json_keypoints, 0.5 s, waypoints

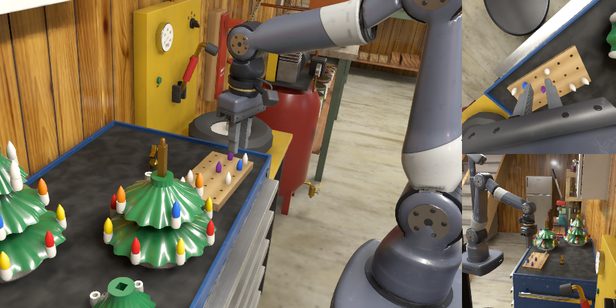R 461 -13 107, 0 1 -100, 16 99 1, 24. Base. Camera 89 762 529, 40 -79 -46, -87 -49 9
{"arm": {"points": [461.5, -14.1, 226.7, 457.6, -35.1, 106.6, 464.8, 8.5, 106.8]}, "base": [0.0, 0.0, 0.000]}

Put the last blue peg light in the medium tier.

{"arm": {"points": [473.1, -64.5, 187.1, 468.8, -85.8, 67.1, 476.7, -42.2, 67.2]}, "base": [-0.1, -0.3, 0.000]}
